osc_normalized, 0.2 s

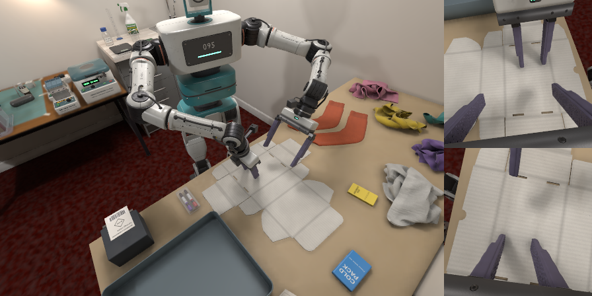R 505 7 18, -7 30 -95, 97 25 1, 49. L 524 120 90, 14 -51 -85, -97 -26 0, 128. Base. Camera 945 -246 676, -67 21 -71, 38 92 -8

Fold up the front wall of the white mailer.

[-0.197, -0.057, 0.000, 0.000, 0.000, 0.000, 0.22, 0.010, 0.021, 0.004, 0.000, 0.000, 0.000, -1.00, 0.000, 0.000, 0.000]
